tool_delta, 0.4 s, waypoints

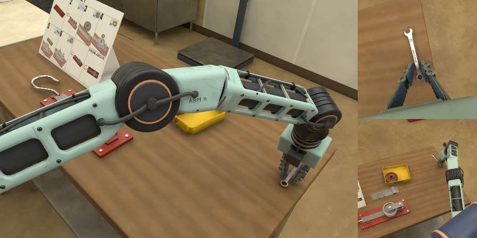R 343 594 518, 19 95 24, 77 1 -64, 25. Base. Camera 619, 4 63 77, 100 -6 0

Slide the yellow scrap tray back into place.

R523479455500500499510 B500500500
